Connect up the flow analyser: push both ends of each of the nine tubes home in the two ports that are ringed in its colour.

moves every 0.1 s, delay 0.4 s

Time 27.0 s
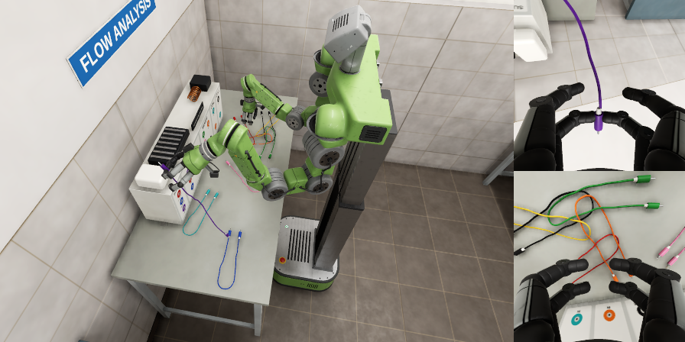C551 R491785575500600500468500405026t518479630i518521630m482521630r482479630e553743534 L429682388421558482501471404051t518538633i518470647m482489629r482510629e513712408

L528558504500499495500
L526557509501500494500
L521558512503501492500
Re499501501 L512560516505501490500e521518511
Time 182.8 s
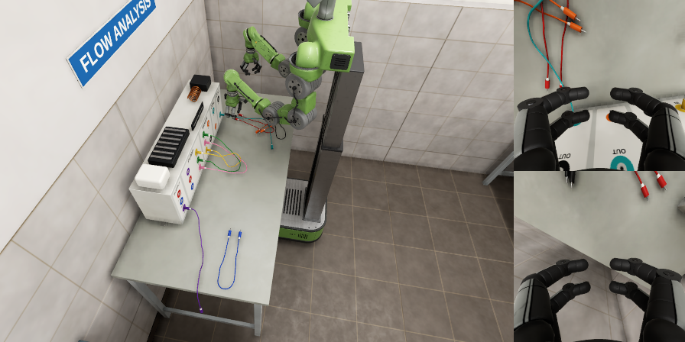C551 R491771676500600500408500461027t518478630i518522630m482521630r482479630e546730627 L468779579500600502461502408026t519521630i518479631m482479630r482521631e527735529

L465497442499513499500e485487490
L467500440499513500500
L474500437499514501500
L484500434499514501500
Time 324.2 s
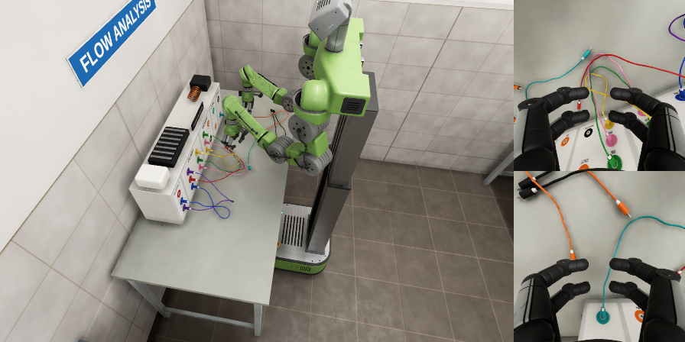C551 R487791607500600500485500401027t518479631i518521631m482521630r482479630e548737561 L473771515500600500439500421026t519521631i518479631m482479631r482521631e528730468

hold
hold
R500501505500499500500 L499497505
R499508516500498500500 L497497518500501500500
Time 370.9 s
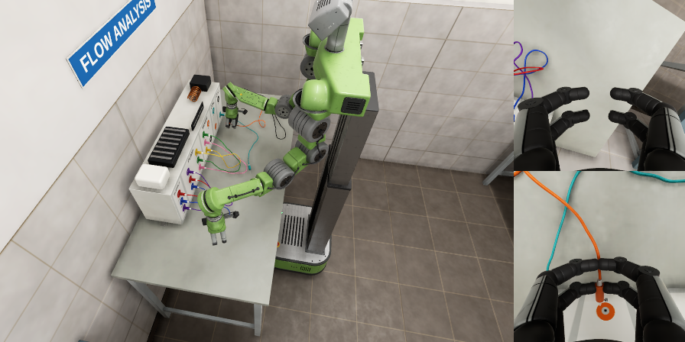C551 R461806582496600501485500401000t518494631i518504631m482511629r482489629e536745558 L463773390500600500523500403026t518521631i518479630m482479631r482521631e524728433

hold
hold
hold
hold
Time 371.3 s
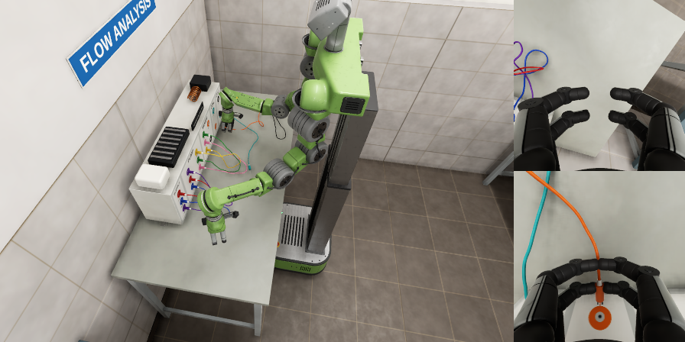C551 R457809582495600501485500401000t518494631i518504631m482511629r482489629e534745558 L463773390500600500523500403026t518521631i518479630m482479631r482521631e524728433

hold
R501499501
hold
hold
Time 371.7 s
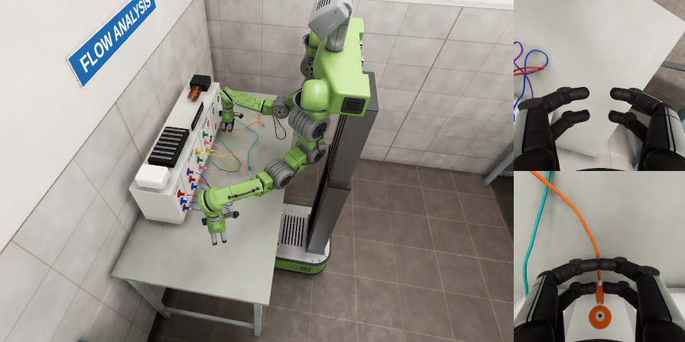C551 R457809582495600501485500401000t518494631i518504631m482511629r482489629e534745558 L463773390500600501523500403026t518521631i518479630m482479631r482521631e524728433

hold
hold
hold
hold
hold
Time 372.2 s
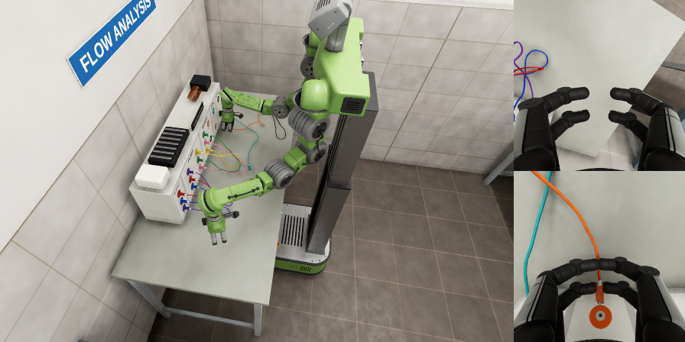C551 R457808583495600501485500401000t518494631i518504631m482511629r482489629e534745558 L463773390500600501523500403026t518521631i518479630m482479631r482521631e524728433

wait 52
R496498501500500499500
R490497502
R488498502
R490500502
R493499501
R495498501
R497499501500500501500
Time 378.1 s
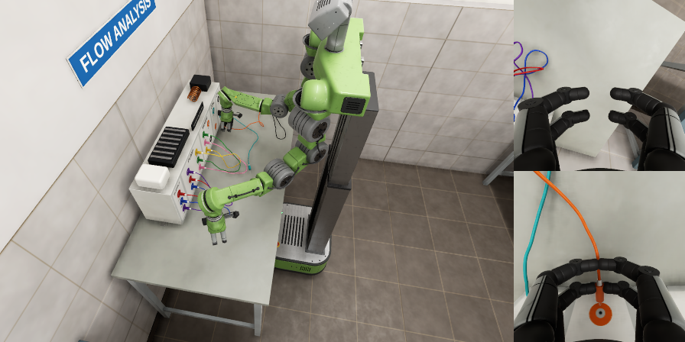C551 R455808583496600501485500401000t518494631i518504631m482511629r482489629e530743559 L463773390500600501523501403026t518521631i518479630m482479631r482521631e524728433

R496499501500500503500
R494498501501500505500
R492497502501500506500
R488496503501500505500
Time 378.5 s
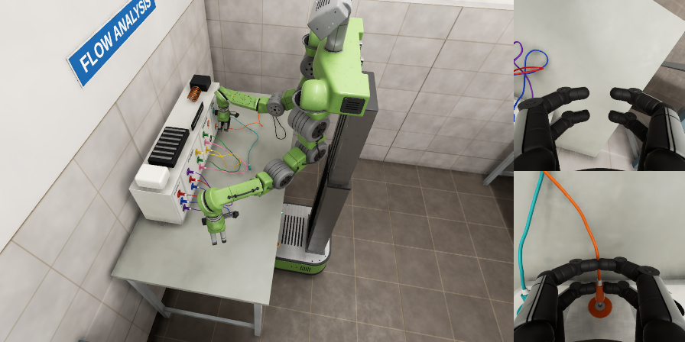C551 R451808583496600501485500401000t518494631i518504631m482511629r482489629e528742560 L463773390500600500523500403026t518521631i518479630m482479631r482521631e524728433

R485496503r500537464
R484494503
R482494504
hold
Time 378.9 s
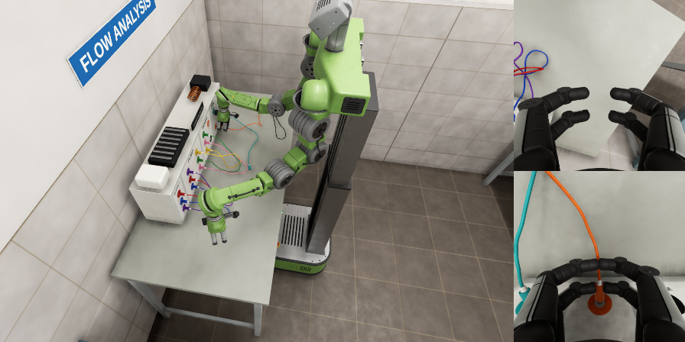C551 R449808584491600501485500401000t518494631i518504631m482511629r482489629e528743560 L463773390500600501523501403026t518521631i518479630m482479631r482521631e524728433

hold
hold
hold
R492496503
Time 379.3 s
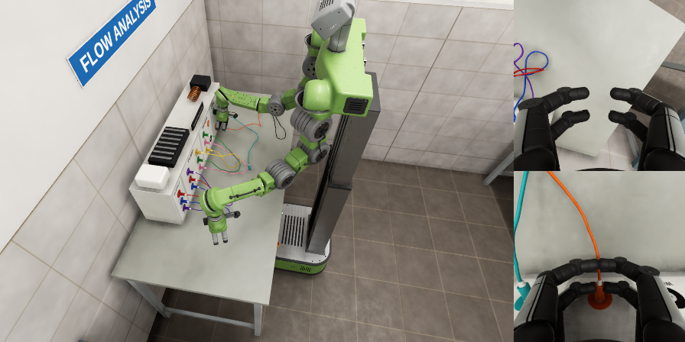C551 R448808584490599501484500401000t518494631i518504631m482511629r482489629e526742560 L464772390500600501523501403026t518521631i518479630m482479631r482521631e524728433

R496497502
R500497501
R502497500
R502498500500500500500
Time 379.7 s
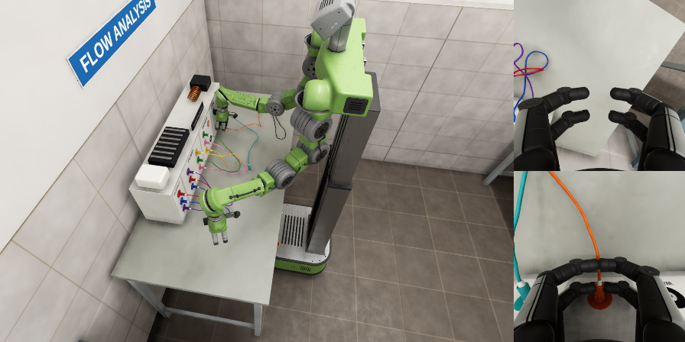C551 R448808584489599502484500401000t518494631i518504631m482511629r482489629e527743560 L464772390500600501523501403026t518521631i518479630m482479631r482521631e524728433

hold
R502498500
hold
Rt500527476i500463458m500463464r500537464
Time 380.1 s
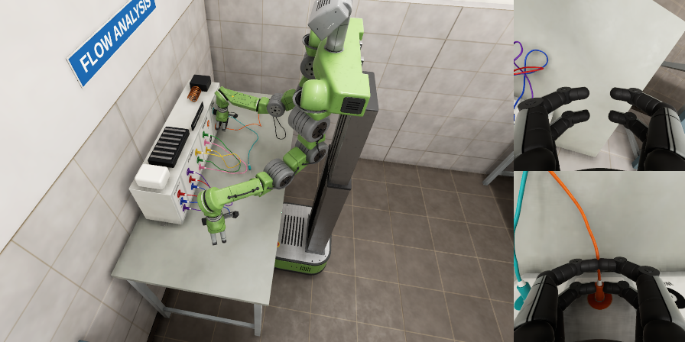C551 R448808584489599502484500401000t518494631i518504631m482511629r482489629e528743560 L463773390500600500523500403026t518521631i518479630m482479631r482521631e524728433

R501498500t500519483i500471472m500471476r500529476
Rt500501495i500494492m500491493r500510493
R501498500500500502500t500487499i500514499m500508500r500492500
R501498501t500485500i500518500m500511501r500490501
R503492500t500485502i500519501m500512501r500489501
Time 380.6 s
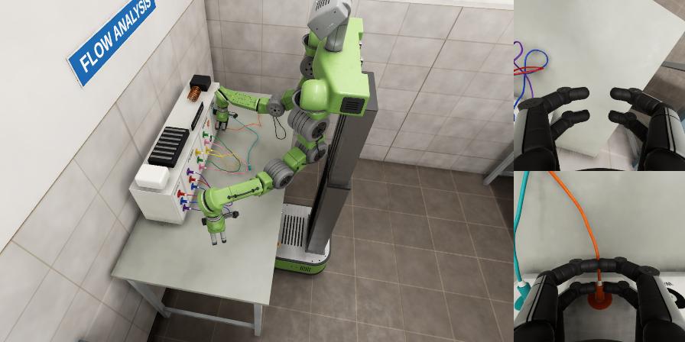C551 R448808584490599502484500401000t518494631i518504631m482511630r482489630e528743560 L463773390500600500523500403026t518521631i518479630m482479631r482521631e524728433

R509485499t500494501i500509501m500507501r500493501
R522476498500500499500t500500501i500502500m500502500r500498500
R537473499500502498500t500502500m500499500
R547480509498511493500r500501500e523496498
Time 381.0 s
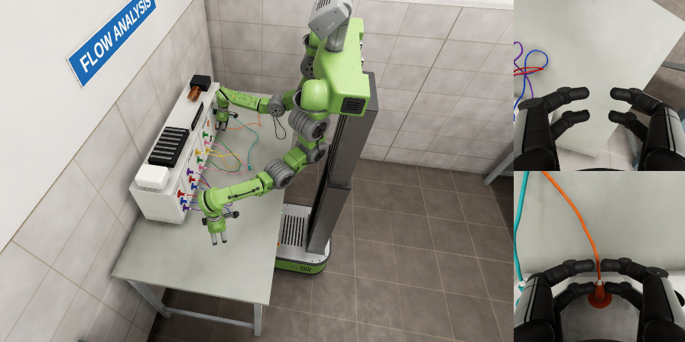C551 R448807584488599502484500401020t518481630i518517630m482518630r482482630e529743560 L463773390500600501523501403026t518521631i518479630m482479631r482521631e524728433

R552491521497520489500r500501500
R550500532497524491500
R547505538498525495500
R543506544499526498500
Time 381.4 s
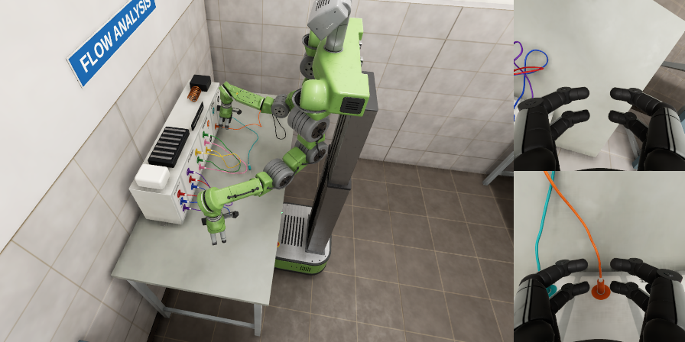C551 R458798584490599502482500402028t518478631i518522630m482522630r482478631e539744558 L463773390500600501523500403026t518521631i518479630m482479631r482521631e524728433

R540506546500526499500
R539506547501526499500
R539506546501526499500
R542506544500526499500
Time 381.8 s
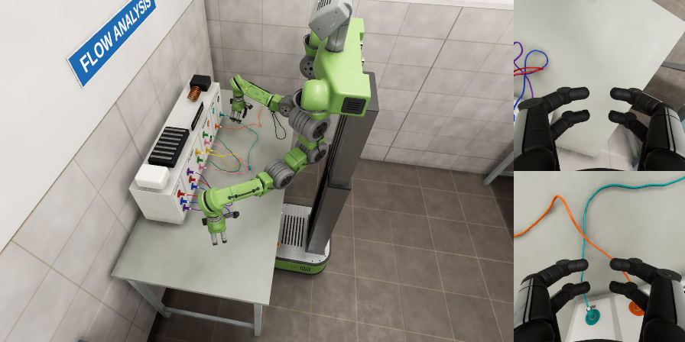C551 R478798597500600500450499413027t518479631i518521630m482521630r482479630e546744560 L463773390500600501523501403026t518521631i518479630m482479631r482521631e524728433

R545506541500525500500
R548506536501525500500
R550506533501525499500
R547505532501524499500
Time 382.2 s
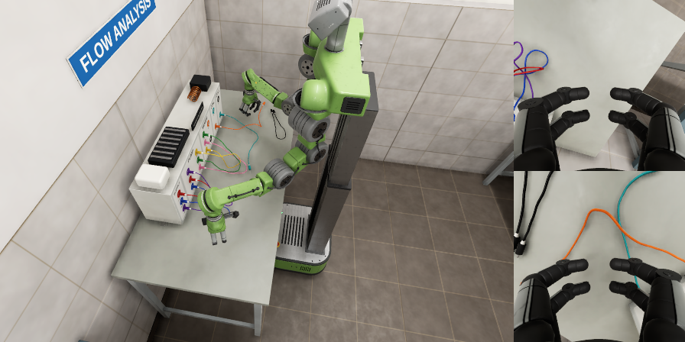C551 R494800616500600500422500438027t518479631i518521630m482521630r482479630e550745564 L463773390500600501523501403026t518521631i518479630m482479631r482521631e524728433

R541504531501521499500
R530503525500513499500
R519503517500505499500
R510501508
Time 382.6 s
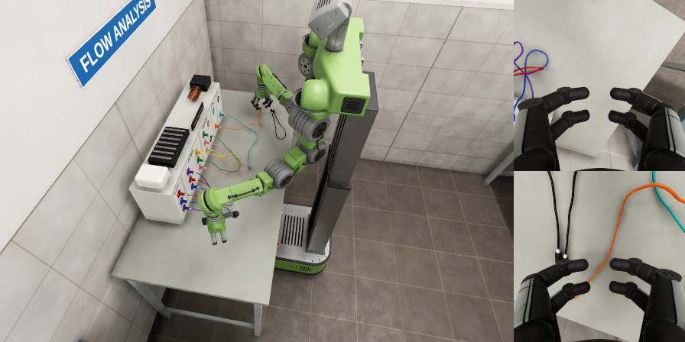C551 R514803631500600499405499469027t518479631i518521630m482521630r482479630e555747567 L463773390500600501523501403026t518521631i518479630m482479631r482521631e524728433

R504500502501500500500
hold
hold
hold
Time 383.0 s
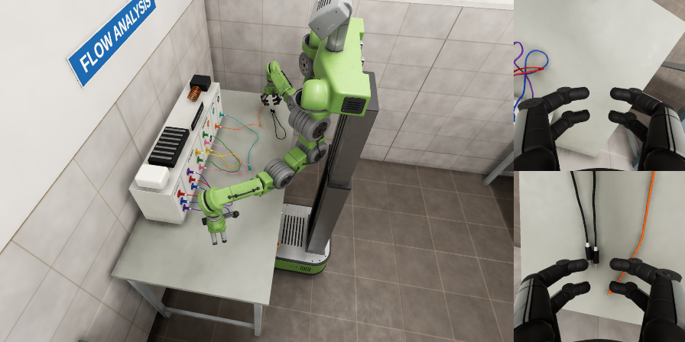C551 R524804641500600499401500485027t518479631i518521630m482521630r482479630e555746571 L463773390500600500523500403026t518521631i518479630m482479631r482521631e524728433

hold
hold
R501499499
hold
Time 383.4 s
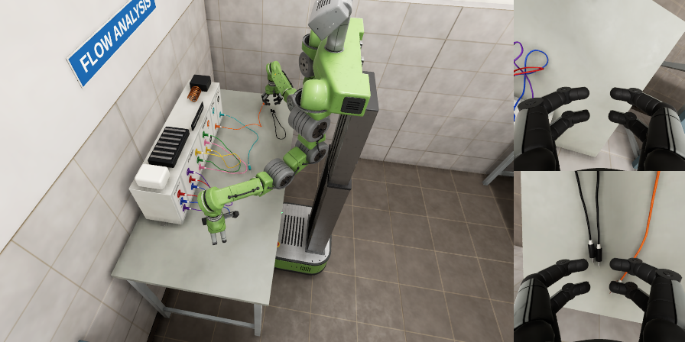C551 R525804641500600500401500485027t518479631i518521630m482521630r482479630e556747570 L463773390500600500523500403026t518521631i518479630m482479631r482521631e524728433

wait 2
R505505495
R510512490500501500500
R515524485
R516531483500501500500
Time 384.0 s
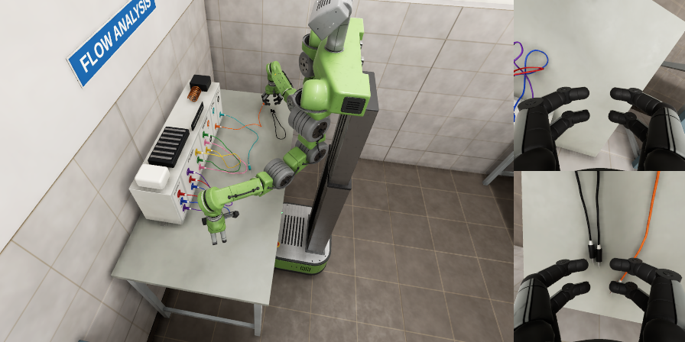C551 R525804640500600500401500485027t518479631i518521630m482521630r482479630e556747570 L463773390500600500523500403026t518521631i518479630m482479631r482521631e524728433

R512530487
R506522494
R502512499
hold
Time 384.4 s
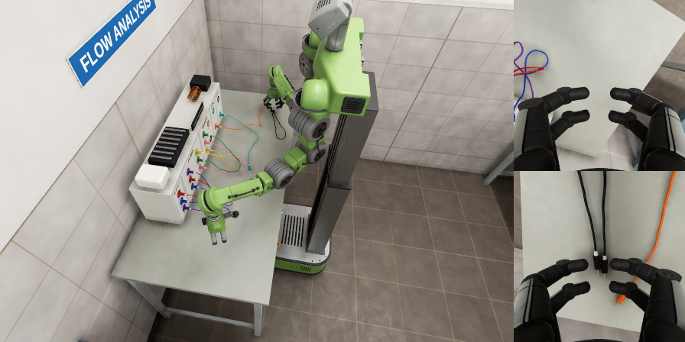C551 R530813635500600500401500486027t518479631i518521630m482521630r482479630e559750564 L463773390500600500523500403026t518521631i518479630m482479631r482521631e524728433

Rm500500501
hold
R501501501m500501502
R500501505
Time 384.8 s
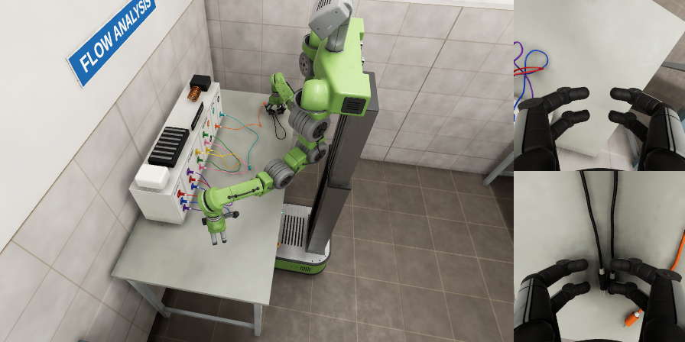C551 R531819634500600500401500486027t518479631i518521630m482521629r482479630e560751562 L463773390500600501523500403026t518521631i518479630m482479631r482521631e524728433

R500500511
R499501516m500502502
R498501519
R498501520m500502502
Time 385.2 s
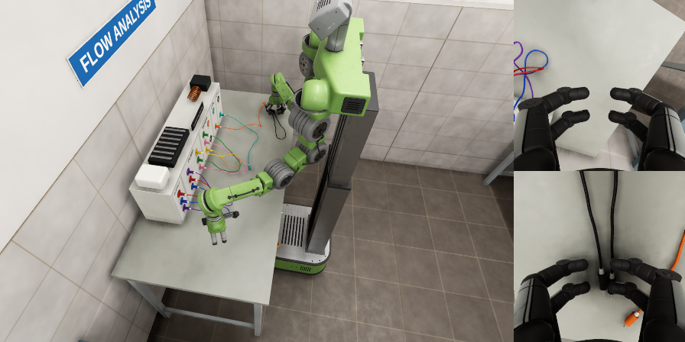C551 R531819635500600500401500486027t518479631i518521630m482520630r482479630e559751563 L463773390500600501523501403026t518521631i518479630m482479631r482521631e524728433

R499501520
R499501520i500500501m500502503
R498501520
R498501520m500503503
